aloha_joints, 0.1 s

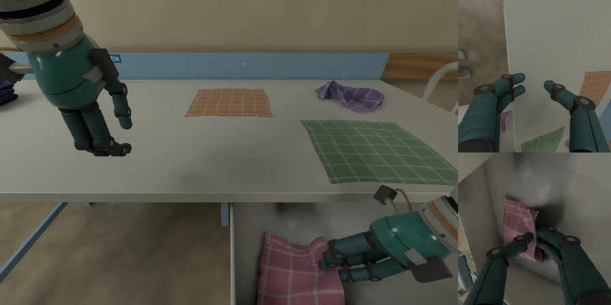R joints 81 60 -123 107 -136 3 10, 369 -166 723, 15 54 -83, -1 -84 -54, 0, tips 0 -10 147, 12 7 148, -12 7 149. L joints 109 57 -116 117 -114 51 92, 479 169 901, 39 0 -92, 92 0 39, 30, tips 0 24 146, 12 -23 147, -12 -23 147. Torso joints 484. Base. Head 0 34. Camera 197 0 1058, 83 0 -56, 0 -100 0
[1.903, 1.001, -2.019, 2.035, -1.991, 0.885, 1.613, 0.24, 0.000, 0.024, 0.146, 0.012, -0.023, 0.147, -0.012, -0.023, 0.147, 1.405, 1.054, -2.150, 1.868, -2.380, 0.051, 0.182, 0.00, 0.000, -0.010, 0.147, 0.012, 0.007, 0.148, -0.012, 0.007, 0.149, 0.484, 0.000, 0.000, 0.000, 0.001, 0.599]

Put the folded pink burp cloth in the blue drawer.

[1.903, 1.001, -2.019, 2.035, -1.991, 0.885, 1.613, 0.24, 0.000, 0.024, 0.146, 0.012, -0.023, 0.147, -0.012, -0.023, 0.147, 1.405, 1.054, -2.147, 1.870, -2.380, 0.055, 0.182, 0.00, 0.000, 0.005, 0.140, 0.012, -0.004, 0.143, -0.012, -0.007, 0.143, 0.484, 0.000, 0.000, 0.000, 0.001, 0.597]
